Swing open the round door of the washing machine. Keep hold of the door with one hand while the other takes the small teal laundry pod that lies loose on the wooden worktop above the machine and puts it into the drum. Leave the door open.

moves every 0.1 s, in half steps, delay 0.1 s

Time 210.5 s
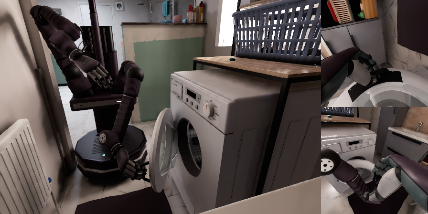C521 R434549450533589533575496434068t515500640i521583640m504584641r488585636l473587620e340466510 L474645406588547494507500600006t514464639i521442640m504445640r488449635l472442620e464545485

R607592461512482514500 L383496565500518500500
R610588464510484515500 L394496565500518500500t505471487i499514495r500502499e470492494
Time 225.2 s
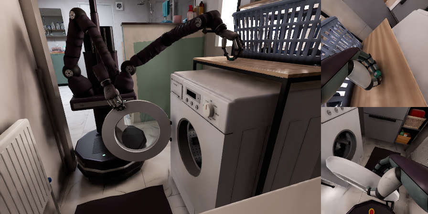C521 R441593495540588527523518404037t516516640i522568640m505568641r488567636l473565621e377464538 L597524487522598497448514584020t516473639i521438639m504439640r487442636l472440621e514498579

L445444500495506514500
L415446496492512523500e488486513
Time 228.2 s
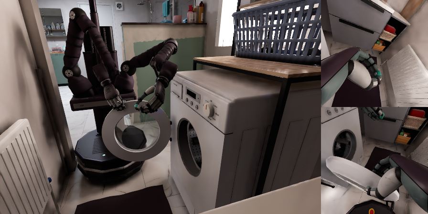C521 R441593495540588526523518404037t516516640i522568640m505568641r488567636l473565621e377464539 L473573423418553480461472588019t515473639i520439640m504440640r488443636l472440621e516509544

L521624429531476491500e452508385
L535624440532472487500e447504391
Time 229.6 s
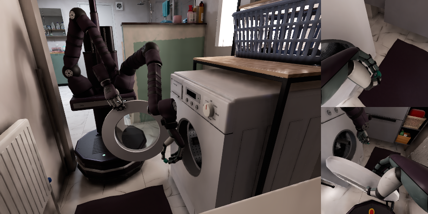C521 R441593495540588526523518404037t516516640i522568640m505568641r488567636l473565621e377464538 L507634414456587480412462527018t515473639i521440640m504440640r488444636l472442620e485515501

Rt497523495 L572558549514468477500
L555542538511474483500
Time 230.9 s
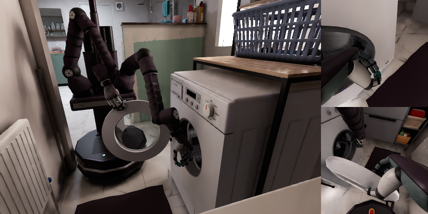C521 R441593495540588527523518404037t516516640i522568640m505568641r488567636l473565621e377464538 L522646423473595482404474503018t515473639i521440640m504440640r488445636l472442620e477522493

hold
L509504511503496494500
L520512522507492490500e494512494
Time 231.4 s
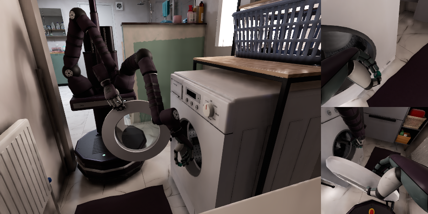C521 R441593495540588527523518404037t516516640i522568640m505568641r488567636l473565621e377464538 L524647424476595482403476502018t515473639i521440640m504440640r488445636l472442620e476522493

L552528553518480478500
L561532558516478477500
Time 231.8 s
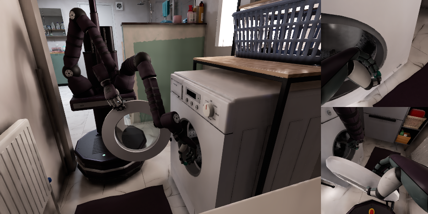C521 R441593495540588527523518404037t516516640i522568640m505568641r488567636l473565621e377464539 L534653433489599490401488488018t515473639i521440640m504440640r488445636l472442620e474529490

L575542572516472474500
L575546575515472476500
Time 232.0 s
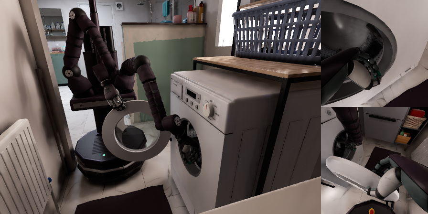C521 R441593495540588527523518404037t516516640i522568640m505568641r488567636l473565621e377464539 L540657439497600494402496480018t515473639i521440640m504440640r488445636l472442620e474534489

L572550575512472479500
L571554576509474479500e526578505
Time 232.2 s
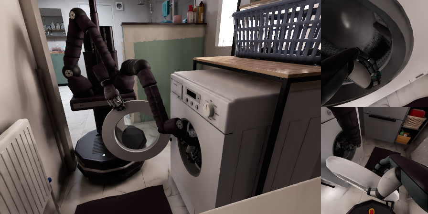C521 R441593495540588527523518404037t516516640i522568640m505568641r488567636l473565621e377464539 L547661445504600498404503472018t515473639i521440640m504440640r488445636l472442620e474540488

L570558578505474483500e530578512
L567562578503474486500
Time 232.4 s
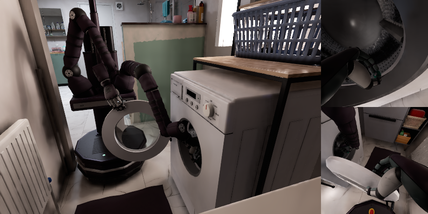C521 R441593495540588527523518404037t516516640i522568640m505568641r488567636l473565621e377464539 L553665451509600501407509466018t515473639i521440640m504440640r488445636l472442620e477547489

L561566575498474490500
L554570571496476493500
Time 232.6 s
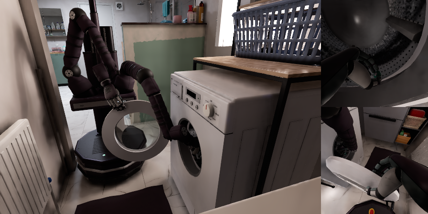C521 R441593495540588527523518404037t516516640i522568640m505568641r488567636l473565621e377464539 L559671458513599503410513459018t515473639i521440640m504440640r488445636l472442620e479553491

L545568566491478497500
L537566557490482502500
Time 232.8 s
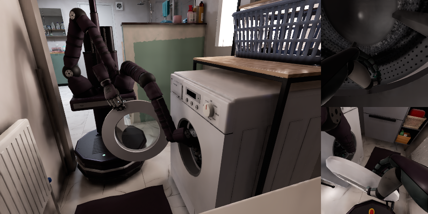C521 R441593495540588527523518404037t516516640i522568640m505568641r488567636l473565621e377464539 L562675462514599503412514454018t515473639i521440640m504440640r488445636l472442620e481556492

L528558546489486503500
L519552538489488503500
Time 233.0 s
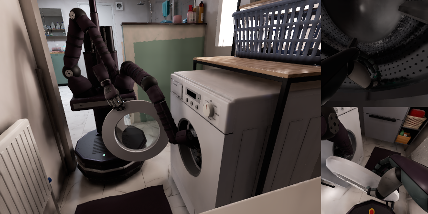C521 R441593495540588527523518404037t516516640i522568640m505568641r488567636l473565621e377464539 L566681467514599501415512449018t515473639i521440640m504440640r488445636l472442620e484561494

L513542529490492504500
L509532522492494503500
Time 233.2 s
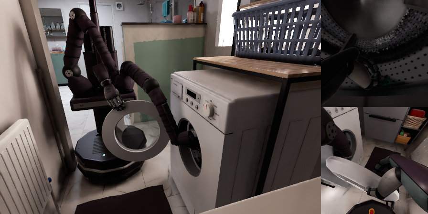C521 R441593495540588527523518404037t516516640i522568640m505568641r488567636l473565621e377464539 L568686470512599498417509445018t515473639i521440640m504440640r488445636l472442620e487567497

L505518515
Lt501492498i500504499m500504499
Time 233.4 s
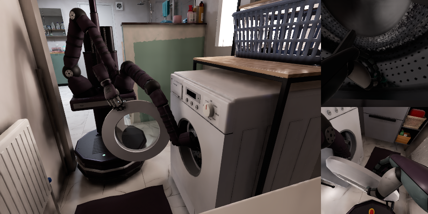C521 R441593495540588527523518404037t516516640i522568640m505568641r488567636l473565621e377464539 L569689472511599496418507444018t515473639i521440640m504440640r488445636l472442620e487567498

L500500503t500497500i500501500m500501500
Lt500501500i500499500m500499500r500499500l500499500
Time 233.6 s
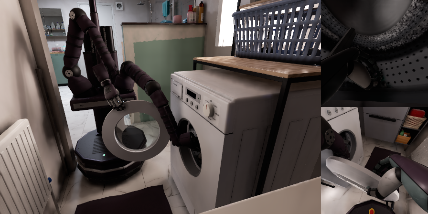C521 R441593495540588527523518404037t516516640i522568640m505568641r488567636l473565621e377464539 L569690472511599495418506443018t515473639i521440640m504440640r488445636l472442620e488568498

Lt500503500i500497500m500497500r500496500l500496500
Lt500505500i500495500m500495500r500494500l500494500
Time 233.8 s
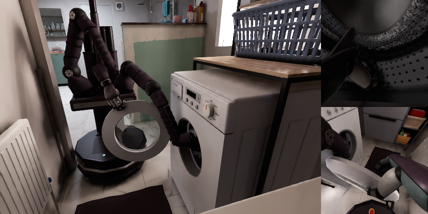C521 R441593495540588527523518404037t516516640i522568640m505568641r488567636l473565621e377464539 L569690472511599495418506443021t515475640i521439640m504439641r488444636l472442620e488569498

Lt500509500i500492500m500493500r500489500l500491500
Lt500507500i500496500m500496500l500491500
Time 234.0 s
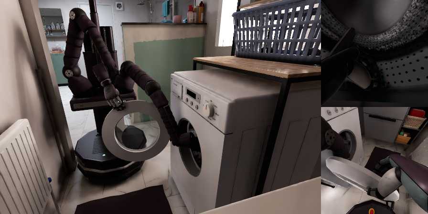C521 R441593495540588527523518404037t516516640i522568640m505568641r488567636l473565621e377464539 L569690472511599495418506443025t515477639i521437640m504437641r488441636l472439620e488569498

Lt500504500i500499501
hold
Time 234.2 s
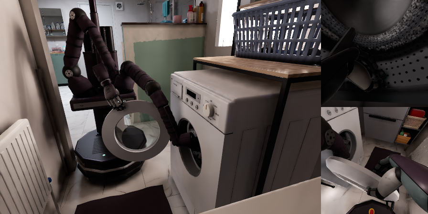C521 R441593495540588527523518404037t516516640i522568640m505568641r488567636l473565621e377464539 L569690472511599495418506443036t515483639i521432640m504433641r488433636l472431621e488569498

hold
Rt499512498i499494498m500495499r501497499 L494486494501502499500
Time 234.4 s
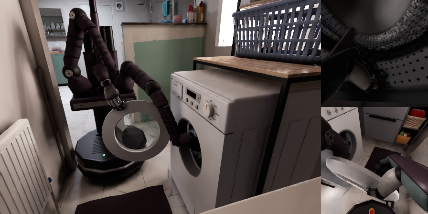C521 R441593495540588527523518404037t516516640i522568640m505568641r488567636l473565621e377464539 L569690472511599495418506443036t515483639i521433641m504433641r487432636l472430620e488569498

Rt500501500i500499500m500499500r500499500 L491474486503504497500
Rt500498500i500502500m500502500r500502500l500502500 L487458476504508496500
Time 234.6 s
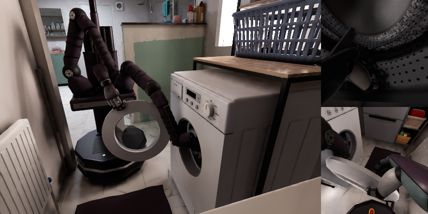C521 R441593495540588527523518404038t516515640i522568640m505568641r488567636l473565621e377464539 L569689472511599496418507444036t515483640i521433641m504433641r487432636l472430620e487567497

Rt499496500i500504500m500504500r500505500l500505500 L482446469507512496500
Rt499490499i500511500m500510499r500510500l500512501 L475434457507516496500e478446474
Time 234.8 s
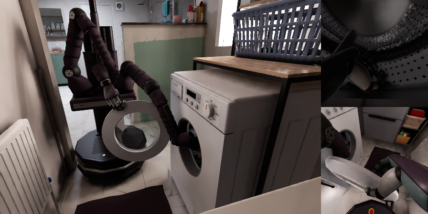C521 R440593495540588527523519404040t517514640i522568640m505569641r488568636l472565621e377464539 L568687471512599496417508445036t515483640i521433641m504433641r487432636l472430620e486566496

Rt499484499i500515500m500514499r500513500l500519500 L468426447508518497500e470436474
R499500501t499489499i499510500m499511499r499512500l500514500 L455424437506518500500e465432472
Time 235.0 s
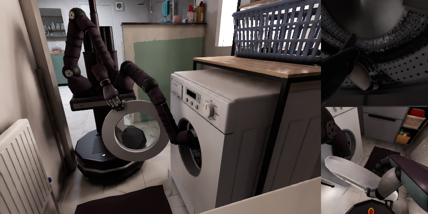C521 R440593495539588527523519405053t516507640i522576640m505576641r488575636l472574621e377464539 L566681467514599498414511450036t515483640i521433641m504433641r487432636l472430620e483559493

Rt499496500l500509499 L443424429506520503500e467432474
L433430425504520507500e468434478
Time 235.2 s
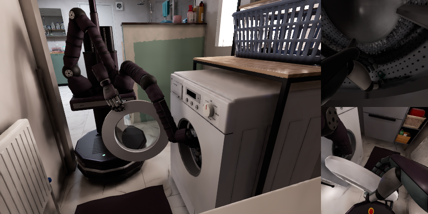C521 R440593495539588527523519405069t515499639i521583640m504583640r488583636l472584621e377464538 L562675462514599499412512454036t515483640i521433641m504433641r488432636l472430620e480554491

Rl500502500 L423438424503520511500
L419446425503518514500
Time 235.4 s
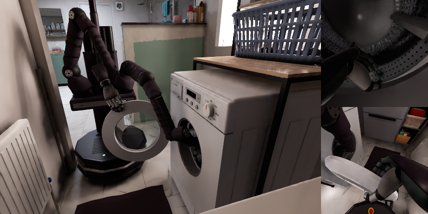C521 R440593495539588527523519405068t515500639i521583640m504584640r487584636l472586620e377464538 L557670455512599500409511460036t515483640i521433641m504433641r488432636l472430620e477548489

R500496500 L415450427500516517500
R496486499m500499500 L412454430500516517500
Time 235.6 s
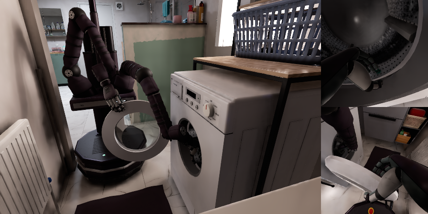C521 R440593495539588527523519405068t515500639i521583640m504584640r487584636l472587621e377464538 L550666450508600500407507464035t515483640i521433641m504433641r488432636l472430620e475544488

R493474496 L408456431499514518500
R487460493 L404458433498514520500
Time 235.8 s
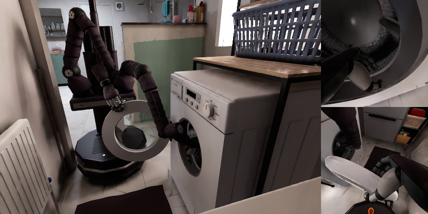C521 R440592495539588527523519405068t515500639i521583640m504584640r487584636l472587621e376463540 L543662444503600500405503468035t515483640i521433641m504433641r488432636l472430620e473540488

R481448490 L404460436498514520500
R477434486 L405460440498514520500e492460503
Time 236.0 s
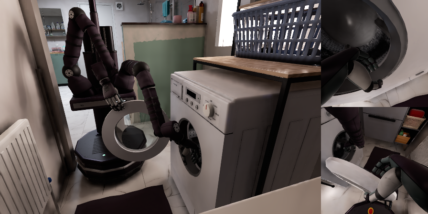C521 R439589494539588527523519405068t515500639i521583640m504583640r487584636l472587621e374463543 L535659438498600499404497472035t515483640i521433641m504433641r488432636l472430620e472536488

R474426484 L407464444496512518500t500505500i500495500m500495500r500495500l500495500e494466503
R474424484 L414466451498510517500t500510500i500490500m500490500r500490500l500490500
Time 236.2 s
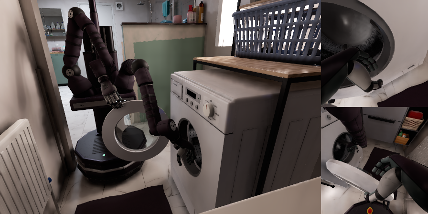C521 R437584493539588527523519405068t515500639i521583640m504583640r487584636l472587621e370462549 L527656433492600499403492476036t515484640i521433641m504433641r488432636l472430620e471533488

R476428485 L424472458496510516500t500509500
R479438488 L436476466497508511500
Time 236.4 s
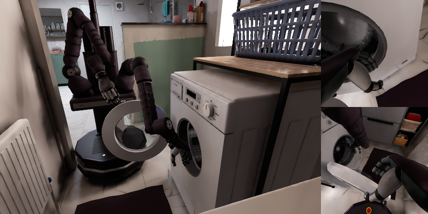C521 R435579492539588527523519405068t515500639i521583640m504583640r487584636l472587621e368462552 L521654430489599498403488478045t515488640i521428641m504428641r487427636l472425621e471532488

R481448490 L448482473497506509500
R489466495 L466486481
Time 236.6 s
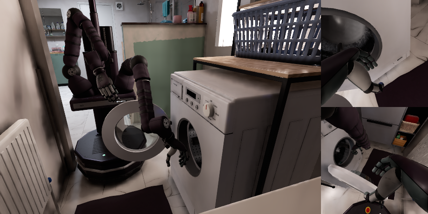C521 R433573490539588527523519405068t515500639i521583640m504583640r487584636l472587621e364461557 L515652427484599498403484481055t515493640i521423641m504423641r487423636l472420620e469529488

L483492492499502504500
hold
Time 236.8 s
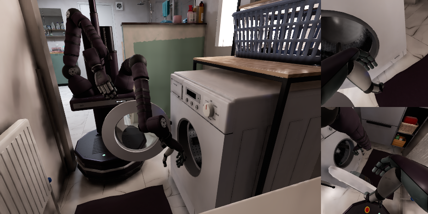C521 R432570490539588527523519405068t515500639i521583640m504583640r487584636l472587621e363461558 L512651425483598497403483482055t515493640i521423641m504423641r487422636l472420620e469529488

hold
hold
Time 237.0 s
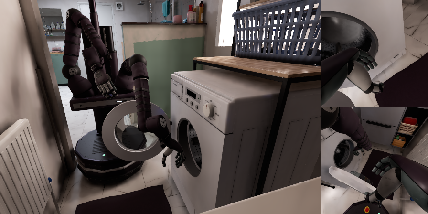C521 R432570490539588527523519405068t515500639i521583640m504583640r487584636l472587621e363461559 L511651425482598497403482482055t515493640i521423641m504423641r487422636l472420620e469529488

hold
hold
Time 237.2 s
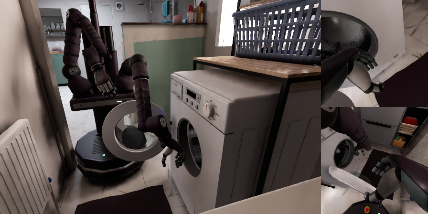C521 R432570490539588527523519405068t515500639i521583640m504583640r487584636l472587621e363461559 L511651425482598497403482482055t515493640i521423641m504423641r487422636l472420620e469529488

hold
hold
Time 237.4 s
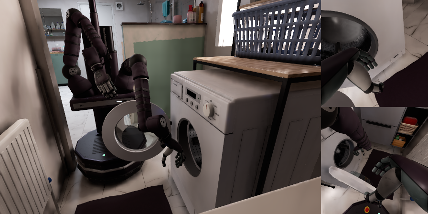C521 R432570490539588527523519405068t515500639i521583640m504583640r487584636l472587621e363461559 L511651425482598497403482482055t515493640i521423641m504423641r487422636l472420620e469529488

hold
hold
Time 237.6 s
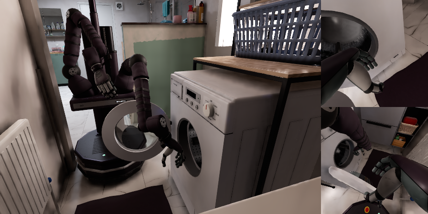C521 R432570490539588527523519405068t515500639i521583640m504583640r487584636l472587621e363461559 L511651425482598497403482482055t515493640i521423641m504423641r487422636l472420620e469529488

hold
hold
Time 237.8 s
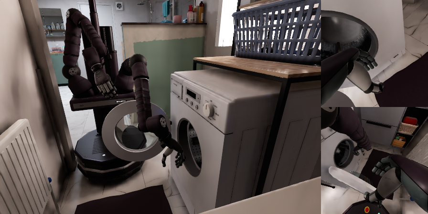C521 R432570490539588527523519405068t515500639i521583640m504583640r487584636l472587621e363461559 L511651425482598497403482482055t515493640i521423641m504423641r487422636l472420620e469529488

done
